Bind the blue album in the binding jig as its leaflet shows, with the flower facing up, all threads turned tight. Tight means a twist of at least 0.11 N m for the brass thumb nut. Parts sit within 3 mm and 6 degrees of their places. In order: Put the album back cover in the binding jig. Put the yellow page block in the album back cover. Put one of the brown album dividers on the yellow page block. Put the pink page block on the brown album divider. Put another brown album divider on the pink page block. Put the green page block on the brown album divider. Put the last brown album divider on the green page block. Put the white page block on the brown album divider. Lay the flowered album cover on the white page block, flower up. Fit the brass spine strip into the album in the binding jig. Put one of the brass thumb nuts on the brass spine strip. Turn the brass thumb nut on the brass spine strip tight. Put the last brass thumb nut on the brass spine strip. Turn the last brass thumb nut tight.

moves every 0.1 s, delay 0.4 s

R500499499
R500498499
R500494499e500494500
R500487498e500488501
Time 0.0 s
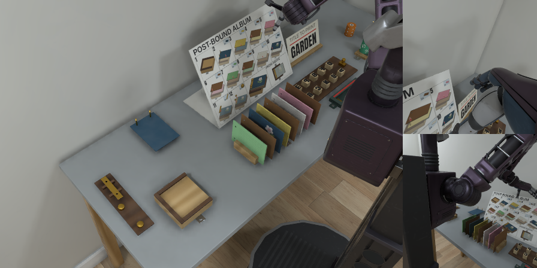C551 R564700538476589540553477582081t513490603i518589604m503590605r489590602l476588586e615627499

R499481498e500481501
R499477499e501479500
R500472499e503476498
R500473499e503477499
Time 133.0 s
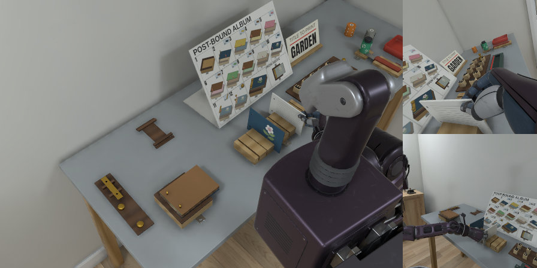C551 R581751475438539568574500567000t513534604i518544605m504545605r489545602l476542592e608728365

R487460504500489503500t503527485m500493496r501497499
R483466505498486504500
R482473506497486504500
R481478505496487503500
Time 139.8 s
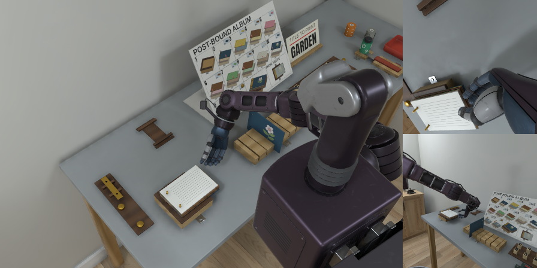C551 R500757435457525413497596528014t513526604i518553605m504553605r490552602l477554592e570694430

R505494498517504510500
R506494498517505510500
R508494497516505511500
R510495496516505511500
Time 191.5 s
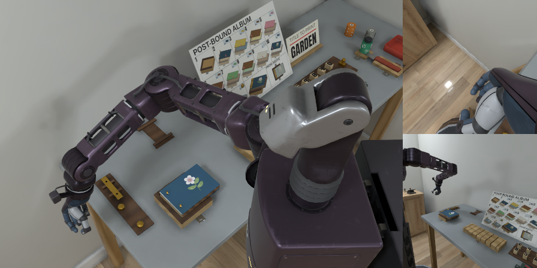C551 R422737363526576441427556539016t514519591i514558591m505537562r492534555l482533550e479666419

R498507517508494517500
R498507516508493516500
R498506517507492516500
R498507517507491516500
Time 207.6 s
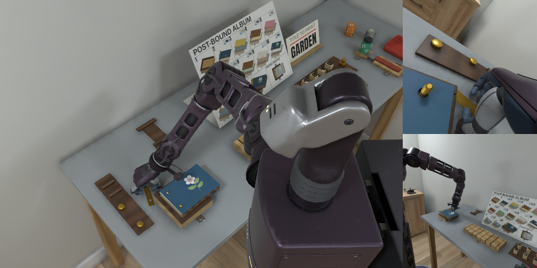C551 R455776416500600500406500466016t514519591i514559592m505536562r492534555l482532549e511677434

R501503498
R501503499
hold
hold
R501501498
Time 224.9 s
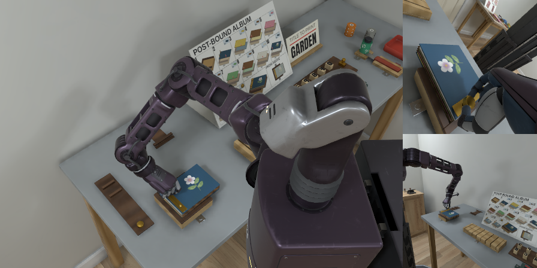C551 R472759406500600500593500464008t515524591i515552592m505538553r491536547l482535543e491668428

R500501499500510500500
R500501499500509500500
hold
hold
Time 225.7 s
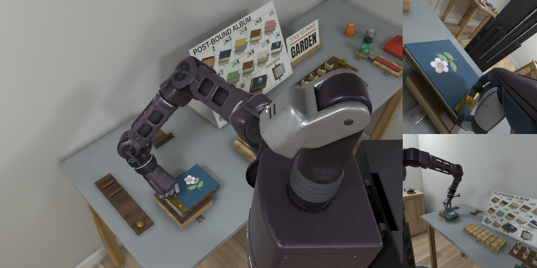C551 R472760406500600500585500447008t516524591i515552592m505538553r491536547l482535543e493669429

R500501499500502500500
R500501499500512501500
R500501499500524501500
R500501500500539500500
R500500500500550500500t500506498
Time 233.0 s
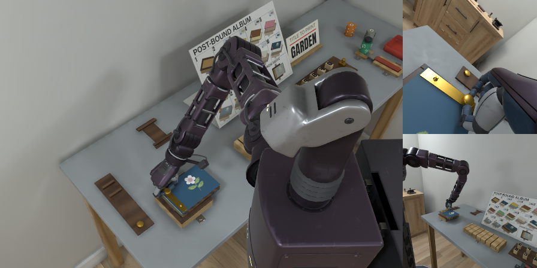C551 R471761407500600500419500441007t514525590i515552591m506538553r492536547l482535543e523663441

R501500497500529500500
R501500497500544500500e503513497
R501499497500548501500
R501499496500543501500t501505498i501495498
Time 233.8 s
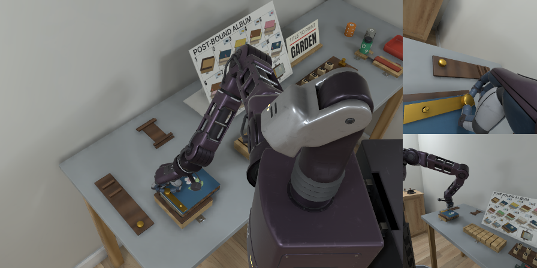C551 R472761407500600500403500525007t514525590i515552591m506538552r492536547l482535543e528671439

R499499498500464500500t500494500i499506500m500499504r500499503l500499502
R499499499500453500500t500497500m500498506
R500499500500459499500m500499507r500498506l501498505
R500499499500473500500m500500505r500500504l500499502
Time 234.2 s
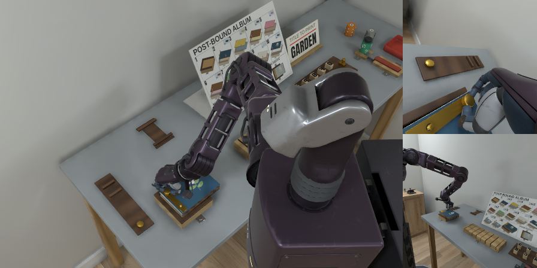C551 R472761406500600500403500525010t514523591i515554592m506538552r492536547l482535543e527671439

R499499498500482500500m500500504r500500503
R500500499500484500500r500500502l500500501
R499500499500485500500
R500500499500485499500r500500502
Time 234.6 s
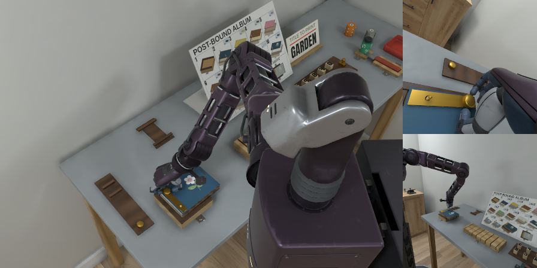C551 R472761407500600500405500470016t514519591i514559592m506536559r492534551l482533546e526665441

R499499499500485500500r500500501l500500501
R499499499500485500500l500500501
R500500498500483500500r500499501l500500501
R499499499500482500500l501500502
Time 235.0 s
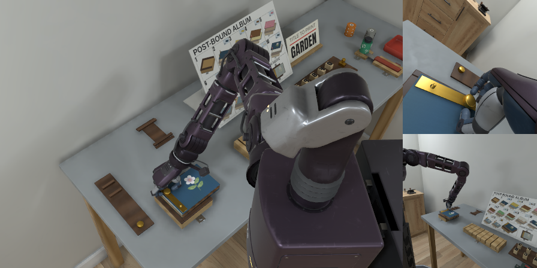C551 R472761406500600500414500449016t514519591i514559592m506536562r492534554l482533548e524664441

R500500499500482499500
R500500499500482499500e492501498
R500500499500481500500
R501500499500474500500
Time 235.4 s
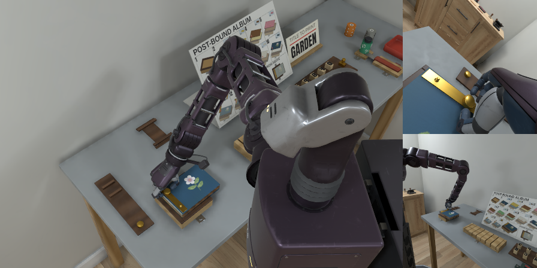C551 R471761406499600500429500430016t514519591i514559592m506536562r492534555l482533549e518661440

R500499498500460500500
R500500498501449499500
R499500498501445499500
R499500498500444500500
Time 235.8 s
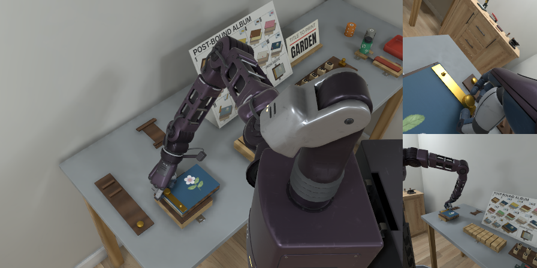C551 R471761406500600500450499413016t514519591i514559592m506536562r492534556l482533550e514662439

R500499498500445500500e465506483
R501499497501445500500
R501499497501444500500
R501500497500446499500
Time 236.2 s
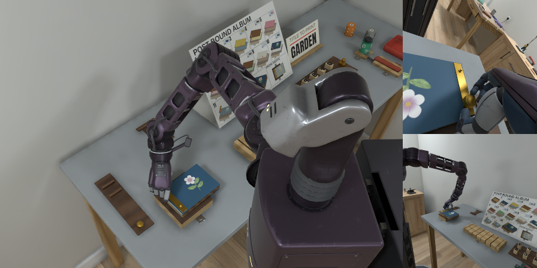C551 R471761406500600500520500402016t514519591i514559592m506536562r492534556l482533550e502666435

R501500498500451499500
R501500498500463500500t501505500i501495500
R501500498500478500500
R501500498500490500500i501495500
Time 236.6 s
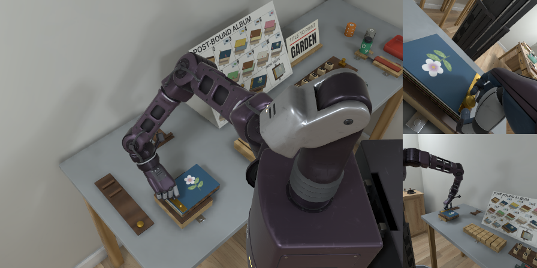C551 R472761406499600500584500446016t514519591i514559592m506536562r492534556l482533550e490667428

Ri500495500
Rt500501500i500496500
Rt500498499i500499499
Rt500500498i501497498r500500499l500500499
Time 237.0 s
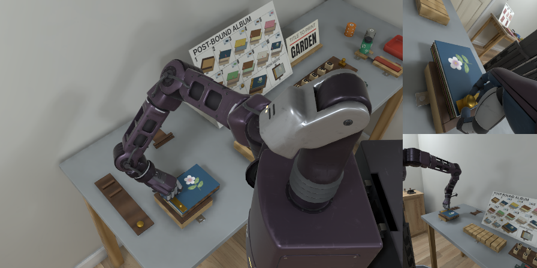C551 R472761406500600500599500488010t514523591i515555592m506536562r492534556l482533550e485667425

Rt500503498i501495497m500500498r500500498l500500498
Rt500505498i501493497m500500497r500500497
Rl500500498
R499499499t500506498i501493497m500500497r500500498l501500498
Rm500500497r500500498
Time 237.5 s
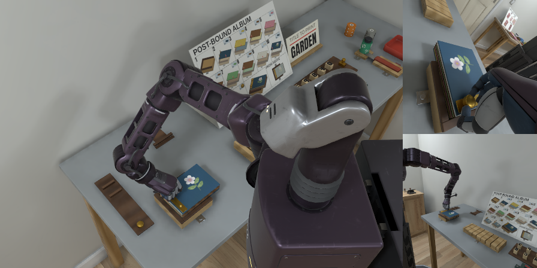C551 R472761405500600500599500489007t515524590i515552591m506536560r492534553l482533548e485667424

Rr500500498l500500498
Rm500500497r500500498l500500498
R500499498500502500500r500500498
R500499499500512500500
R500500499500524500500m500501498r500501498l500501498e506499505
R500500499500539500500
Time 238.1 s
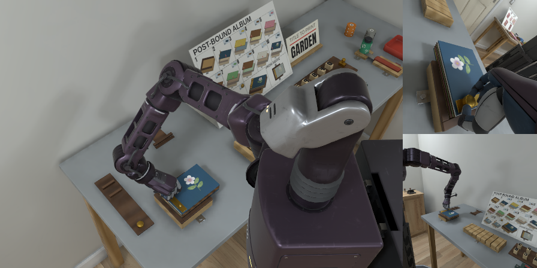C551 R472761406500600500599500489007t515525590i515552591m506536557r492533551l482533546e485667424

R500500499500551500500
R500500500500556500500
R500499500500557500500r499501499l500501499
R500499500500557500500
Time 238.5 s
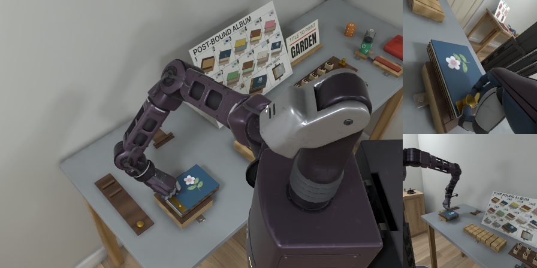C551 R472761405500600500594500466007t514525590i515552591m506537554r492534549l482534544e488667427

R500500500500558500500
R501500500500557500500
R501499500500557500500
R501499500500553500500
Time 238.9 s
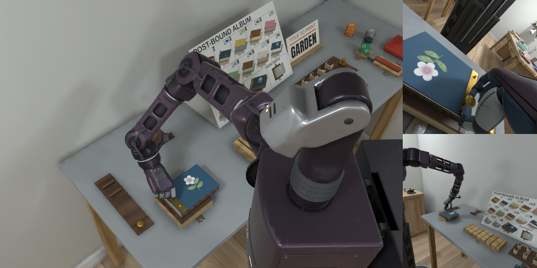C551 R471761405500600500541500409007t514525590i515552591m506537553r492535548l482535543e501666434

R501499499500548501500
R501499499500540501500
R502500499500528500500
R502500499500519499500
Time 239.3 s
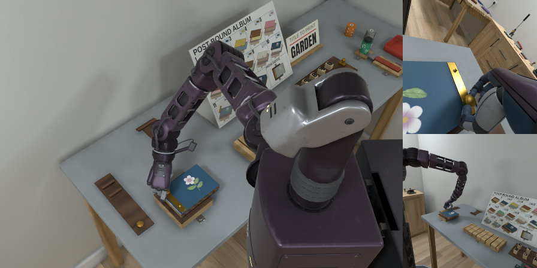C551 R471761406500600500461500408007t514525590i515552591m506537553r491535547l482535543e514663439

R501500499500516500500
R501500499500516500500
R501500499501516500500
R499499498500516500500
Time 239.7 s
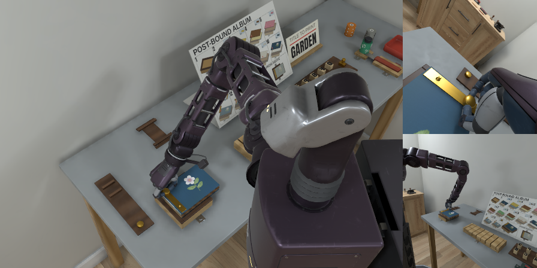C551 R471762406500600500421500439007t514525590i515552591m506537553r491535547l482535543e522663440

R500499498500525501500
R500500498500540501500
R501500498500548500500
R501499498500546500500e500520494
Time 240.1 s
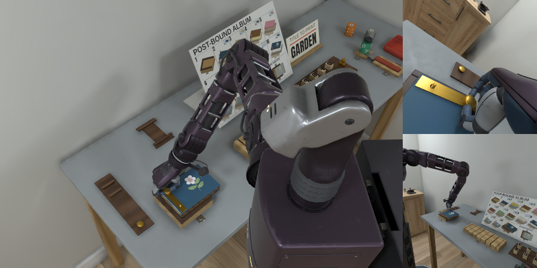C551 R472762407500600500409500459007t514525590i515552591m506537553r491535547l482535543e526665440

R501500498501532500500t501503499i501497499
R500500498501514500500t499500500i500499500
R500500499500497500500t500498500i500502500
R499499499500482500500t499495501i499504500
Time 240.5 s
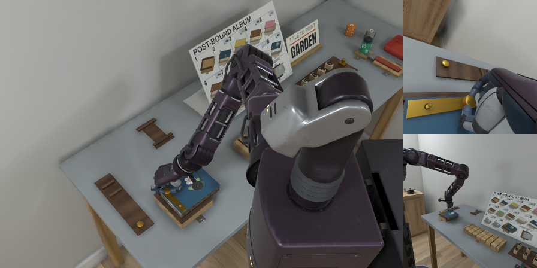C551 R472762407500600499401500514007t514525590i515552591m506537553r491535547l482535543e528672439

R499499499500468499500t500494500i499507499m500500502r500500501l500499501
R498499498500455499500i499506500m500500505l501497502
R499500499500456500500t501499499i500503500r500499505l500498504
R500499499500468501500t501501500m500500505r500499504
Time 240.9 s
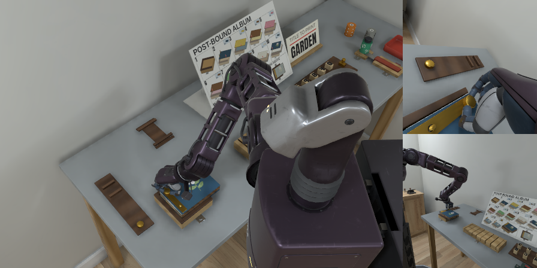C551 R472761406499600500404500528009t513524590i515553592m506537553r491535547l482535543e528672439

R500499499500480500500m500500504
R500499499500484499500m500499504r500500502l500501503
R499500499500485499500
R499500499500485500500r500500502
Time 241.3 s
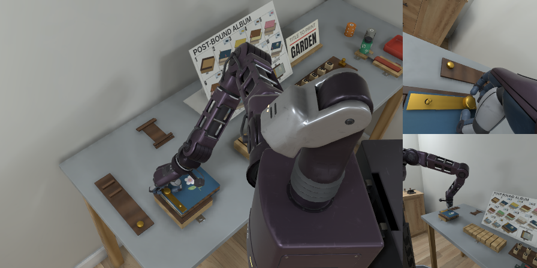C551 R471761406500600500404500472017t513519590i514559591m506537558r491534550l482533545e526666440

R499500498500485500500r500500502
R500499499500485500500
R499499499500484500500
R500500499500484500500r500500501
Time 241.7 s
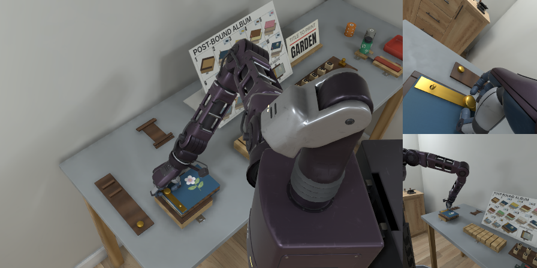C551 R471761406500600500413500451015t514520591i514559591m506536562r491534553l481534549e524664441

R500500499500483500500
R501500499500483500500
R500500499500482499500e492501498
R500500499500481499500
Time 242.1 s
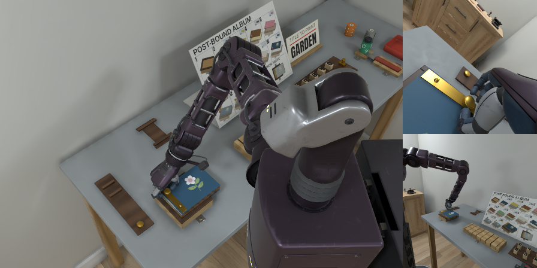C551 R471761406500600500427500432015t514520591i514559591m506536562r491534555l481534549e518662440

R500500499500470500500
R500499498500456500500
R500499498501448500500
R499500498501446500500e464506485
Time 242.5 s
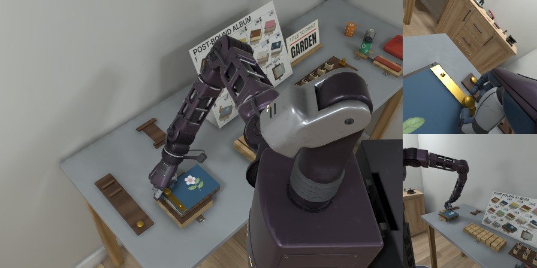C551 R471761406500600500446500416015t514520591i514559591m506536562r491534555l481534549e514662439

R500500497500445499500
R500499497500444499500
R501499498501444500500
R501500498501445500500
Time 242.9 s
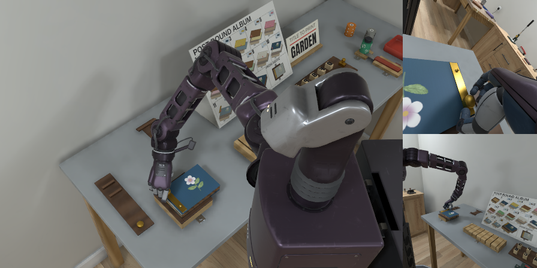C551 R471761406499600500516500401015t514520591i514559591m506536562r491534555l481534549e503664435

R501500497500448500500
R500500497500453500500t500503500i500497500l501499501
R501499498500468500500t500505500i500495500
R501499498500482499500
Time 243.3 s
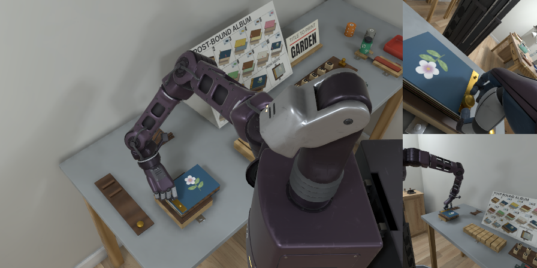C551 R472761406500600500575500434015t514520591i514559591m506536562r491534555l481534549e490666428

Ri500495501
R500500499500498500500i500496500
Ri500501500
Rt500499499i500498498
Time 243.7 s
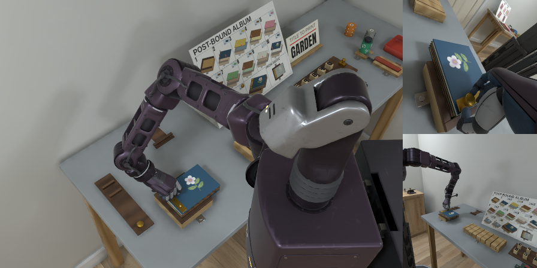C551 R472761405500600500599500486010t514523591i514556591m506536562r492534556l482533550e484665424

R500500498500501500500t501502498i501495497m500500498r500500498l500500498
R500500498500510500500t501504498i502492497m500500497
R500500499500521500500i501493497r500500497l501500498
R500500500500536500500t500506498i501493498m500500497l501500498
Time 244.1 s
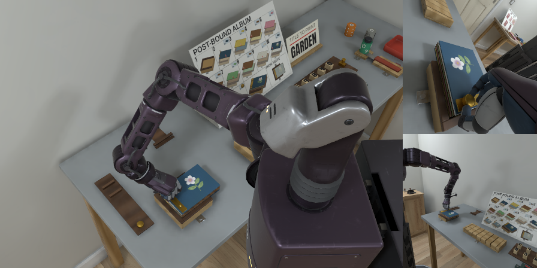C551 R472761405500600500599500489009t514524591i514555592m506536562r492534556l482533550e483666423

R500500500500549500500t500505498i500495498m500500497r500500498
R500500500500556500500t501506498i501494498r500500498l500500498
R500500500500558500500m500500497r500500498l500500498
R501499500500557500500r500500498
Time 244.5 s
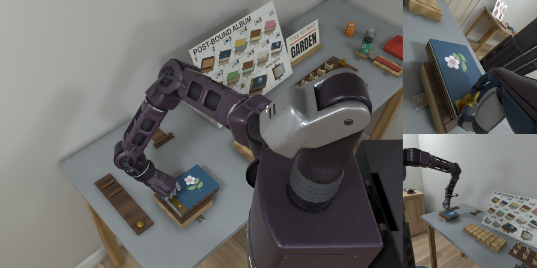C551 R472762405500600500592500461007t514525590i515552591m506536559r492534553l483533548e487666426

R501499500500558500500m500500497r500500498l500500498
R501500500500558500500
R501500500500557500500m500501498r500501498l500501499
R502499499500553501500
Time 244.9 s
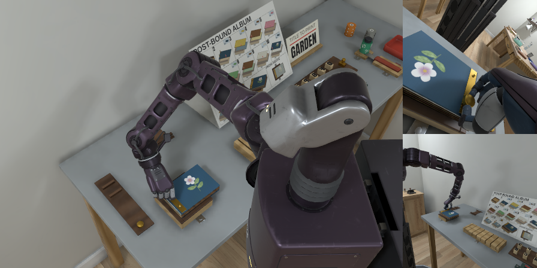C551 R471762406500600500535500406007t514525590i515552591m506536555r492534551l482533545e499666433

R501499499500548501500
R501500498500542500500
R501500499500531500500r500501499l500501499
R502500498500521500500
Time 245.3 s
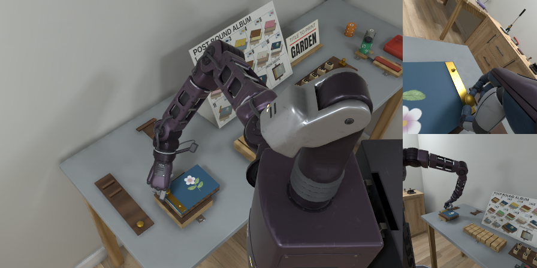C551 R471762406500600500457500410007t514525590i515552591m506537553r492534549l482534544e513663439

R501500498500516500500
R501500498500515499500
R501500499500515500500
R501500498500515500500
